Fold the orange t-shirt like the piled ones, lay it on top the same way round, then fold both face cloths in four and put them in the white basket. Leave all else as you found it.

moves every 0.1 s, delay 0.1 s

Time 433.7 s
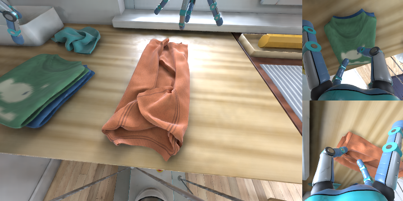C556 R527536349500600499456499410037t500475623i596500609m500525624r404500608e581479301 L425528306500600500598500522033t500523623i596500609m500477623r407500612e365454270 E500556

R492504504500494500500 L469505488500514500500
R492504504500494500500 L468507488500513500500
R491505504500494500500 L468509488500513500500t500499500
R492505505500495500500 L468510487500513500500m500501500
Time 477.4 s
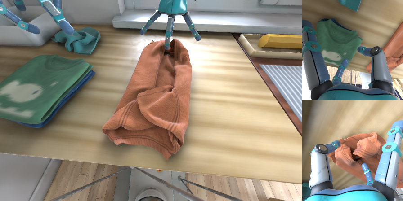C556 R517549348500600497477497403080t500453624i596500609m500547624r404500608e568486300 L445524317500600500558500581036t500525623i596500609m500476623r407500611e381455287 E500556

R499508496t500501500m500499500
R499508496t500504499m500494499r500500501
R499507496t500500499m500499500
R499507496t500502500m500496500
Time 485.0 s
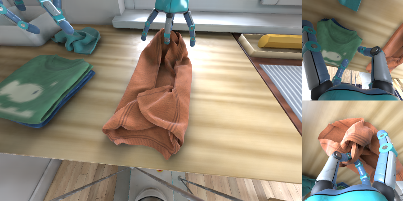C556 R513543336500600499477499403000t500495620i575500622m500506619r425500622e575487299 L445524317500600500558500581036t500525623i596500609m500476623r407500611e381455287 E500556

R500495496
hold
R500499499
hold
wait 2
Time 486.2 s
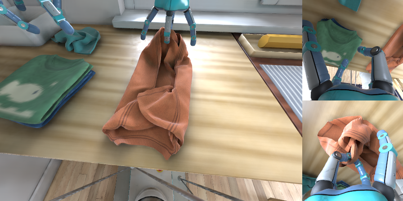C556 R513542335500600500477500403000t500495620i575500622m500506619r425500622e576487299 L445524317500600500558500581036t500525623i596500609m500476623r407500611e381455287 E500556

hold
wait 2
R499495496
R498492492
R497489488
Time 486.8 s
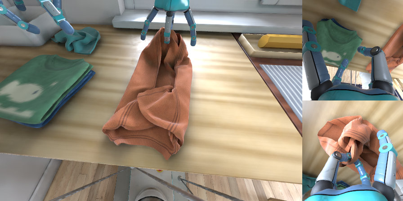C556 R513542334500600500477500403000t500495620i575500622m500506619r425500622e576486299 L445524317500600500558500581036t500525623i596500609m500476623r407500611e381455287 E500556

R497487485500499500500
R496485481
R495485478
R495488477
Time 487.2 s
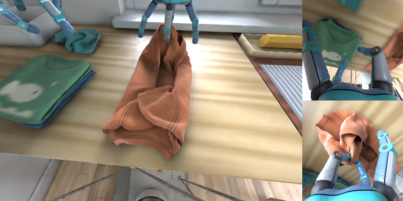C556 R511537328500600500478500402000t500495620i575500622m500506619r425500622e578485299 L445524317500600500558500581036t500525623i596500609m500476623r407500611e381455287 E500556

R495491476
R495494475501500500500
R495497475
R495499475501500499500
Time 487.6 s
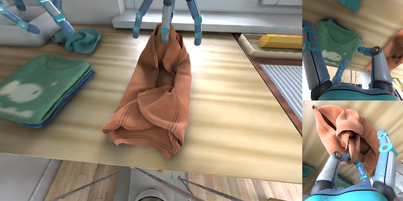C556 R509533318500600501478501402000t500495620i575500622m500506619r425500622e579485299 L445524317500600500558500581036t500525623i596500609m500476623r407500611e381455287 E500556

R494500474501500499500
R494501473502500500500
R494501473
R495501474501500500500
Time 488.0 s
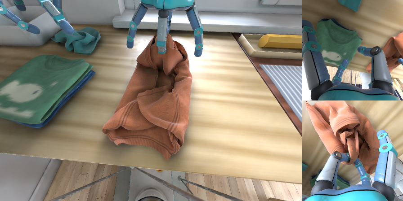C556 R507534307501600503478503403000t500495620i575500622m500506619r425500622e578487299 L445524317500600500558500581036t500525623i596500609m500476623r407500611e381455287 E500556

R495502474502500499500
R495504475
R494505475
R494507475
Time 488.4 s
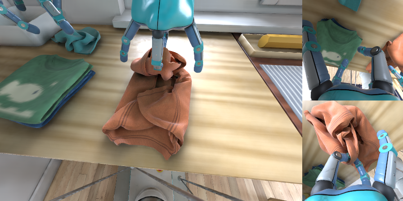C556 R504536297502600506478506403000t500495620i575500622m500506619r425500622e575490298 L445524317500600500558500581036t500525623i596500609m500476623r407500611e381455287 E500556

R495508476501500500500
R495510476
R496511477
R496511481
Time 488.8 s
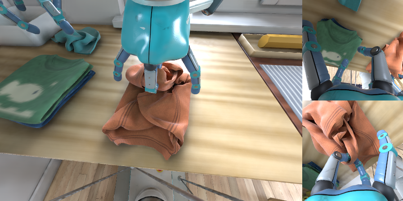C556 R502540286502600507478507403000t500495620i575500622m500506619r425500622e571494297 L445524317500600500558500581036t500525623i596500609m500476623r407500611e381455287 E500556

R497510485
R497508489
R498506491
R499503495
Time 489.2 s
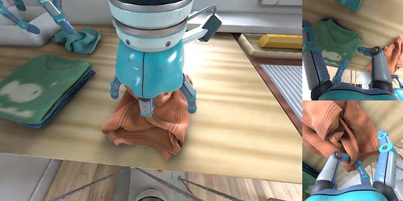C556 R500545280502600507478507403000t500495620i575500622m500506619r425500622e569498295 L445524317500600500558500581036t500525623i596500609m500476623r407500611e381455287 E500556

hold
hold
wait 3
R501495502
R501491506
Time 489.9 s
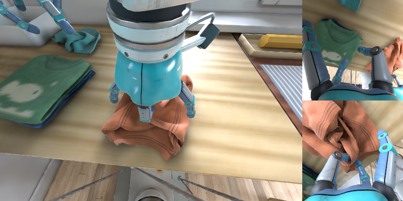C556 R500546279502600507478507403000t500495620i575500622m500506619r425500622e568499295 L445524317500600500558500581036t500525623i596500609m500476623r407500611e381455287 E500556

R502487509499500500500
R503484512498500500500e507482508
R505482516497500501500e509475510
R504480519497500501500e510477509
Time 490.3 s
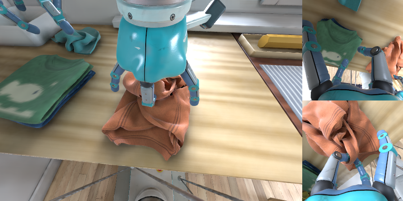C556 R501540284501600504478505403000t500495620i575500622m500506619r425500622e570494297 L445524317500600500558500581036t500525623i596500609m500476623r407500611e381456287 E500556

R504483520
R505485521498500500500
R506488521499500500500
R505490523501500500500
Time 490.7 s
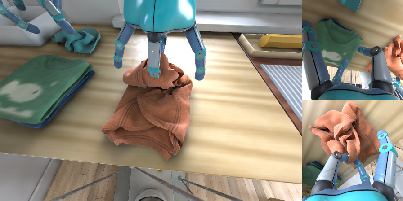C556 R503533293500600501478501403000t500495620i575500622m500506619r425500622e574486299 L445524317500600500558500581036t500525623i596500609m500476623r407500611e381455287 E500556

R505491525502500500500
R506491526502500500500
R506491526502500500500
R505492526502500499500
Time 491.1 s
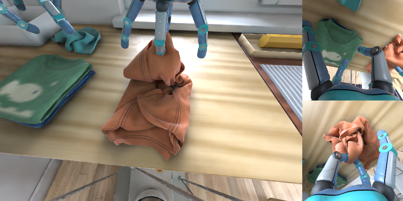C556 R506530304500600503478503403000t500495620i575500622m500506619r425500622e577482300 L445524317500600500558500581036t500525623i596500609m500476623r407500611e381455287 E500556

R505494526502500499500
R506496526
R506497526502500500500
R505498525
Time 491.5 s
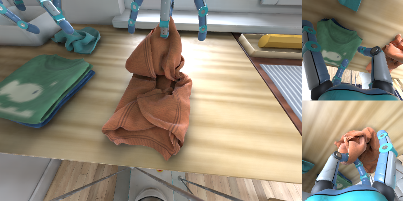C556 R508528315501600505478505403000t500495620i575500622m500506619r425500622e579479301 L445524317500600500558500581036t500525623i596500609m500476623r407500611e381455287 E500556

R505502525502500500500
R506505525502500500500
R506508525503500499500
R505510525
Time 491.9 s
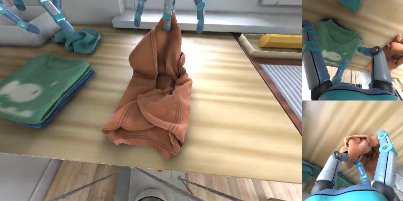C556 R511529327501600507478507403000t500495620i575500622m500506619r425500622e579478301 L445524317500600500558500581036t500525623i596500609m500476623r407500611e381455287 E500556

R505512524502500500500
R506513522502500500500e497510498
R505514521502500500500
R504514520502500500500
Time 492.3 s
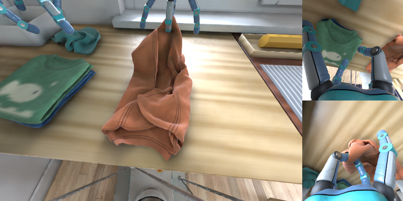C556 R513535337502600510478510403000t500495620i575500622m500506619r425500622e578480301 L445524317500600500558500581036t500525623i596500609m500476623r407500611e381455287 E500556

R504516518503500499500
R504518516503500499500
R503517514
R502515511502500500500
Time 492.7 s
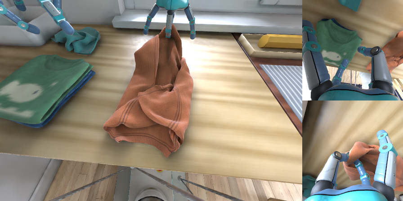C556 R515543345503599512478513403000t500495620i575500622m500506619r425500622e575484300 L445524317500600500558500581036t500525623i596500609m500476623r407500611e381455287 E500556

R502512508
R502509505
R501504502501500500500
hold
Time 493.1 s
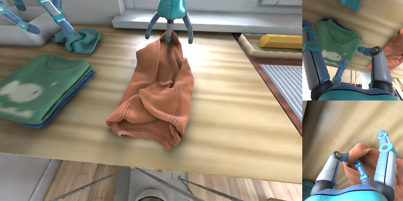C556 R516549349503599514478514403000t500495620i575500622m500506619r425500622e573486300 L445524317500600500558500581036t500525623i596500609m500476623r407500611e381455287 E500556

hold
hold
hold
R500499503
R501500506
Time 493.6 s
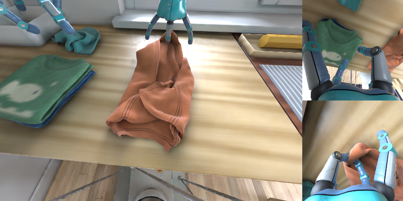C556 R516549349503599514478515403000t500495620i575500622m500506619r425500622e573486299 L445524317500600500558500581036t500525623i596500609m500476623r407500611e381455287 E500556

R502501508
R502503510501501500500
R503504513
R503505514
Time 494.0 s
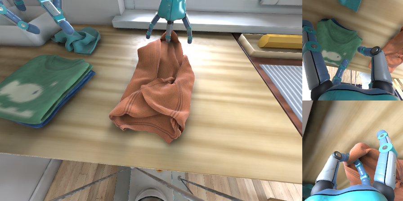C556 R517550353503599515478515404000t500495620i575500622m500506619r425500622e571486300 L445524317500600500558500581036t500525623i596500609m500476623r407500611e381455287 E500556

R503506513501500500500
R503506511502500499500
R502504508
R501503505
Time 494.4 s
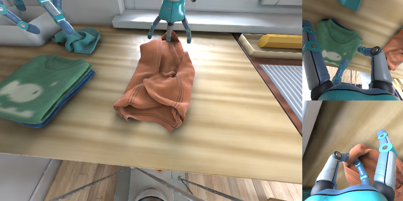C556 R518553359504599516478517404000t500495620i575500622m500506619r425500622e567487299 L445524317500600500558500581036t500525623i596500609m500476623r407500611e381455287 E500556

R501501503501500500500
hold
hold
hold
hold
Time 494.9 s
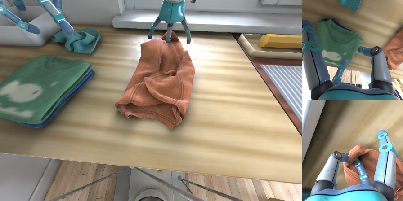C556 R519554360504598517478517404000t500495620i575500622m500506619r425500622e565487299 L445524317500600500558500581036t500525623i596500609m500476623r407500611e381455287 E500556

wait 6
Rt500519485i503500499m500472475r497500499
Rt500504495i509500496m500489491r489500494
Rt500487502i514500492m500511502r487500493
Rt500482503i516500490m500518504r485500491
Rt500481504i513500491m500522505r488500491
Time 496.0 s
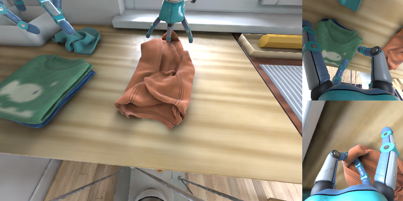C556 R519554360504598517478517404006t500488620i585500617m500509619r414500616e565487299 L445524317500600500558500581036t500525623i596500609m500476623r407500611e381455287 E500556

Rt500491502i508500494m500513503
Rm500505501
Rt500501500i502500498r498500498
hold
hold
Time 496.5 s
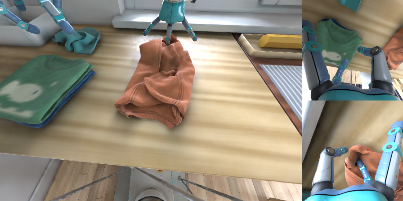C556 R519554360504598517478517404035t500476623i596500609m500524623r404500609e565487299 L445524317500600500558500581036t500525623i596500609m500476623r407500611e381455287 E500556

R500491497499501500500
R500482496499502501500t500499500
R501473495499502501500
R502470492498503501500
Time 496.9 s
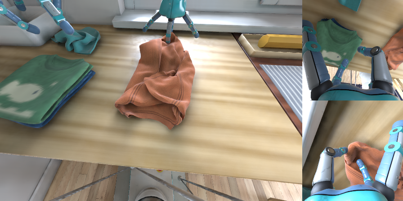C556 R519550359504599516476516404035t500476623i596500608m500524623r404500608e567486300 L445524317500600500558500581036t500525623i596500609m500476623r407500611e381455287 E500556

R502470488497508501500
R503473485497512502500
R505476483498515502500
R507478480498516502500
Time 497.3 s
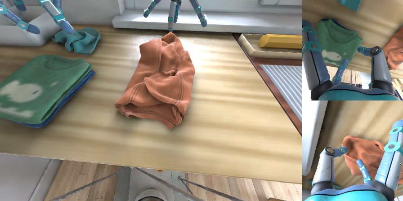C556 R520538354503599512463512408035t500475623i596500608m500524623r404500608e573482301 L445524317500600500558500581036t500525623i596500609m500476623r407500611e381455287 E500556

R509480478498516502500
R510482477498515502500
R510484475497515502500e520496498
R510485474497515501500
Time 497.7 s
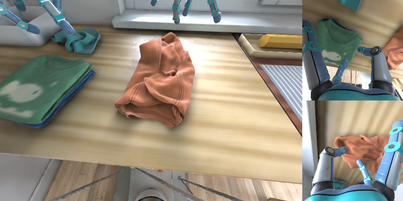C556 R523530344502600509442509419035t500475623i596500608m500524623r404500608e582480300 L445524317500600500558500581036t500525623i596500609m500476623r407500611e381455287 E500556

R511486475498516501500
R510489475498516502500
R509491475497516502500
R508492475497515502500
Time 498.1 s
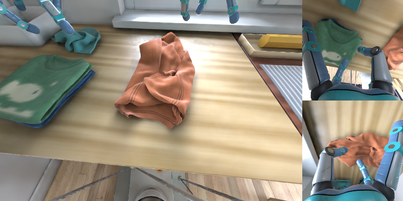C556 R528525334501600505424505435035t500475623i596500608m500524623r404500608e590479298 L445524317500600500558500581036t500525623i596500609m500476623r407500611e381455287 E500556

R507493476498515501500
R507495476499516500500
R506495476499516500500e512497496
R506496477499516501500e513491497
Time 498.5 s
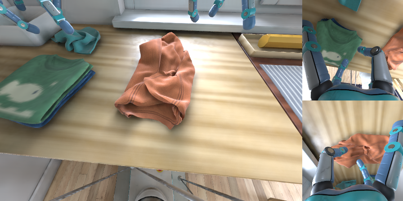C556 R530523323501600503411502454035t500475623i596500608m500524623r404500608e596481296 L445524317500600500558500581036t500525623i596500609m500476623r407500611e381455287 E500556

R505496477499516501500e511494497
R505496476499516500500
R505496476499516500500
R504497476499515501500e509497496
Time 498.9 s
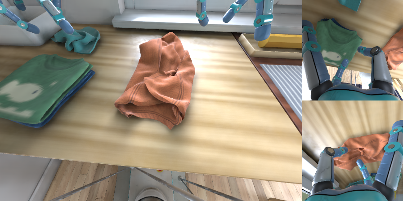C556 R533521313501600502403501477035t500475623i596500608m500524623r404500608e601479294 L445524317500600500558500581036t500525623i596500609m500476623r407500611e381455287 E500556

R504498479499514501500e510490497
R503498482499512500500e507493498
R502498486499509500500e502498499
R501499489499506500500
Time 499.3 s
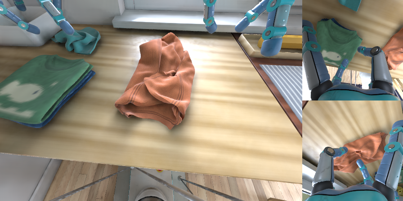C556 R534521305500600501400500497035t500475623i596500608m500524623r404500608e605477293 L445524317500600500558500581036t500525623i596500609m500476623r407500611e381456287 E500556

R501499494499503500500
hold
hold
R499499497500502500500 L505499497501502499500
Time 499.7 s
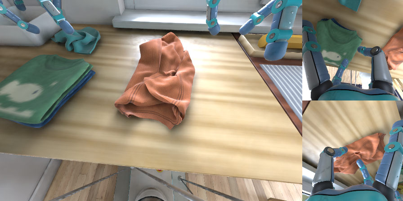C556 R534521303500600500400500501035t500475623i596500608m500524623r404500608e605477293 L445524317500600500558500581036t500525623i596500609m500476623r407500611e381455287 E500556

R497499495500504501500 L511499495501505499500
R496500494501506501500 L517499493500508499500
R496501493501508501500m500499500 L522499491500510499500m500501500
R495503491501510501500t500501500m500499500 L525501489501512499500t500499500
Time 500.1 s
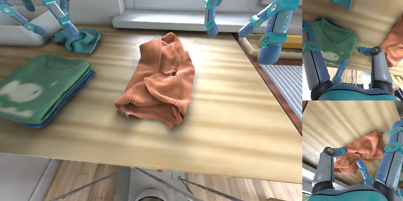C556 R533522301499600501400499508035t500475623i596500608m500524623r404500608e605478293 L451524315501600500565499576036t500525623i596500609m500476623r407500611e383456289 E500556

R493505490501511502500 L527502487501514498500
R493508489500511502500t500504499i498500502m500494498r501500501 L528503486501514498500
R493510489500511502500t500501500i500500501m500499500r499500500 L526505487501514498500m500501500
R493511489501511501500m500501500 L524506486501515498500t500499500
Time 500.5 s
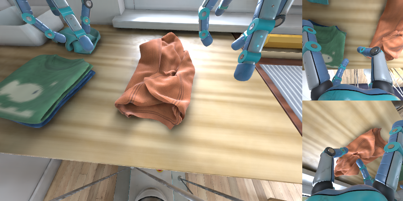C556 R530525297497600502403497524030t500477623i596500609m500521622r404500609e604481293 L462526309503600501579497561034t500524623i596500609m500476623r407500611e390458294 E500556

R493511489501511501500m500501500 L523507486501515498500
R493512489501511502500i501500499m500501501 L521507486500514498500
R492514489501511502500 L519508486500515498500
R492515490500511501500 L517511485501514499500
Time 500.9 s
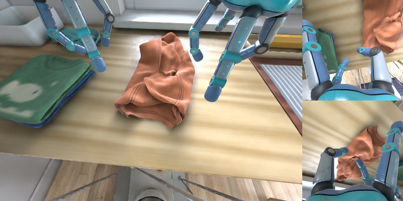C556 R527531293495600504408494540032t500477623i595500610m500522623r403500608e602486292 L472529304506600501590494542033t500523623i596500609m500477623r407500611e397462297 E500556

R492517489500511501500 L516514485501513499500e515509506
R493520490500510501500 L514520485501512499500e514512505
R492523489500509501500 L512525485501511500500e514517504
R492524491499508501500 L510527486501509500500e514520503
